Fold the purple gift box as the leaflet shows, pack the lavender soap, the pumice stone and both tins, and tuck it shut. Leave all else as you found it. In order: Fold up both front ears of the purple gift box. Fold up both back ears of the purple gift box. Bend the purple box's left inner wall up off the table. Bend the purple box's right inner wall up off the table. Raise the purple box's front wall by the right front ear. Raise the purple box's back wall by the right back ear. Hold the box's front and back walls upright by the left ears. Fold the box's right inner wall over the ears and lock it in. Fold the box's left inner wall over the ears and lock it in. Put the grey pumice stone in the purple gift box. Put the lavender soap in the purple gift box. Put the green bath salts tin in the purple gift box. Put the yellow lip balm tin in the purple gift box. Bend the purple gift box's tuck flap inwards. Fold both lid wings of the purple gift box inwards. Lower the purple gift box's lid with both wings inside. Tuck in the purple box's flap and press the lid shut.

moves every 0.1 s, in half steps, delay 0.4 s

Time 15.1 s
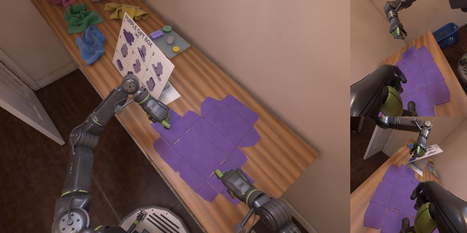C563 R546693277490598514443483580028t516517607i516577607m506544575r490540566l478539560e595657183 L487693337514598490419517556028t516483607i516423607m506457575r490460566l478461560e411685318

hold
hold
hold
hold
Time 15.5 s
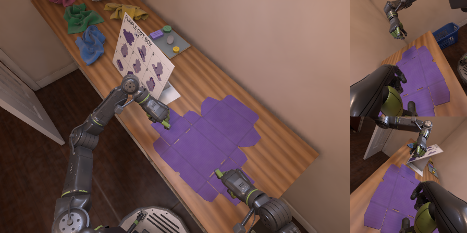C563 R546693277490598514443483580028t516517607i516577607m506544575r490540566l478539560e595657183 L486693337514598490419517556028t516483607i516423607m506457575r490460566l478461560e411685318

hold
hold
hold
R496530484 L490528490
R493562470 L478556480
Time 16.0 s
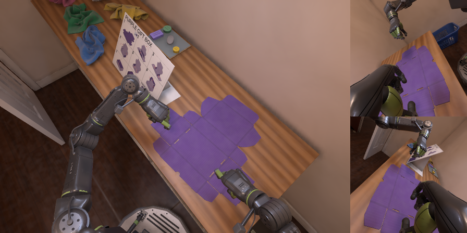C563 R546693277490598514443483580028t516517607i516577607m506544575r490540566l478539560e595657183 L486693337514598490419517556028t516483607i516423607m506457575r490460566l478461560e411685318

R490574464 L474568477
R491570466 L478568480
R494568476 L484566483500498500500
R495564487e502518490 L491560487
R494562494e501516502 L495560491
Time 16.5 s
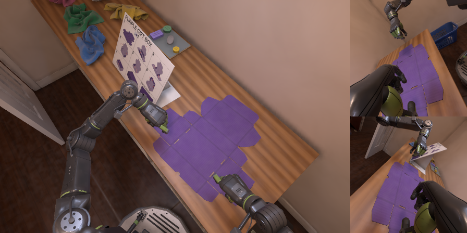C563 R545702273490598514443483580028t516517607i516577607m506544575r490540566l478539560e596660180 L484701335514598490419517556028t516483607i516423607m506457575r490460566l478461560e407688316

R496558497e501514506 L500558496
R497548499e499516507 L501548497e500516496
R500532500 L501532497
R500516500 L499516498
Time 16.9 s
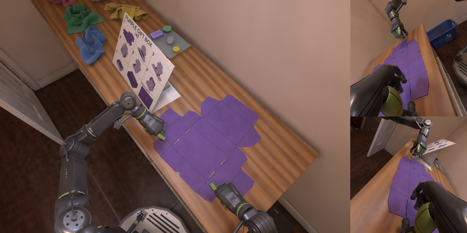C563 R543719268490598514443482580028t516517607i516577607m506544575r490540566l478539560e596667175 L481717331515598490419517555028t516483607i516423607m506457575r490460566l478461560e399696311

R500516500
hold
hold
R490508510t502498500 L514508488t502502500
